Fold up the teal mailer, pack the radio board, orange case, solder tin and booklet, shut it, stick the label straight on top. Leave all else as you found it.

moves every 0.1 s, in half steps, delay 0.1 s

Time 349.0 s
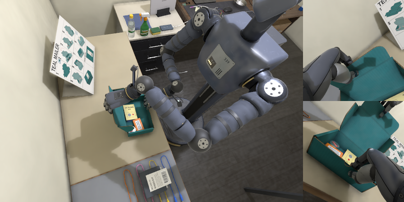C563 R518718342465593486414462465000t516540624i522553626m505552625r487551621l474553609e547694438 L473669322479598495595522522000t515461624i520449625m505448624r487448622l472445610e565648276

L539494510497498516500
L523498506498498510500
L510500504
Rt497525488i497478489m500497498l500499500
hold
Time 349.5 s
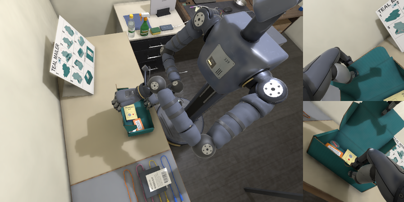C563 R518718342465593486414462465000t516540624i522553626m505552625r487551621l474553609e547694438 L479668324470595493593531521000t515461624i520449625m505448624r487448622l472446610e568651274

R500500500500500500500t498519492i498483493m500497499r501497499 L502500500
Rt499507498i500494498m500499500r500499500l501500500 Lm500507497l503505498
R502498500t501499500i500501500m500501500r500501500l500501500
Rt500498500i498502500m500502500r500502500l500502500
Rt500497500i500503500m500503500r500504500l500502500
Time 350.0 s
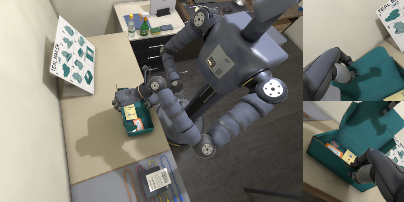C563 R518717342465593486414463465000t516539624i523554626m505553626r487551622l474553609e547694438 L479668324470595493593530521000t515461624i520449625m505448625r487448622l473446610e569651273

Rt500496500i500504500m500504500r500505500l501503500
Rt499489500i500511499m500511500r500510499l499511500
Rt499492500i499511499l500511500
Ri499507499r500509500l500509500
R500500500t500498500r500506501l500506500
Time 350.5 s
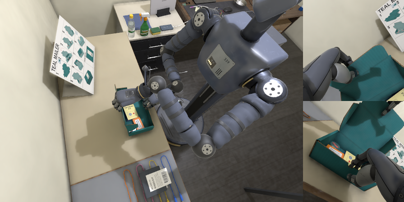C563 R518717342465593486414462465019t515530624i522564626m505563625r487562621l473564609e547694438 L479669324470595493593530522000t515460624i520448625m505449625r488449621l473448609e568651274

Rl499503500
Rl499501500
Ri500499500m499500500r500499500
hold
R500496500500502498500t500499500i500501500m499501499r500500499l500501500
R498478500505506483500i500501500m500501500r500501500e488500476 Lt505466481l501502499
